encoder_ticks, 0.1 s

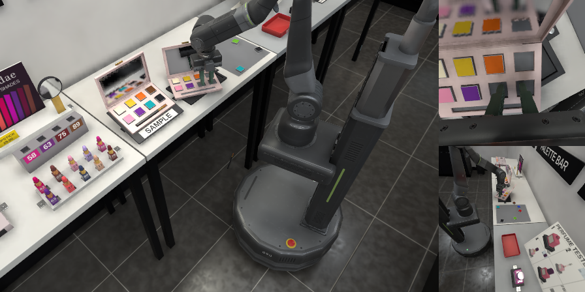R joints -13 21 102 0 57 56, 447 22 887, 0 0 -100, -69 -72 0, 24. Torso joints 353. Camera -49 921 1708, 28 -58 -77, -89 -45 1
1903,2290,3211,2052,2692,2689,24,353

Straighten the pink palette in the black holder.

1903,2292,3210,2052,2692,2689,12,353
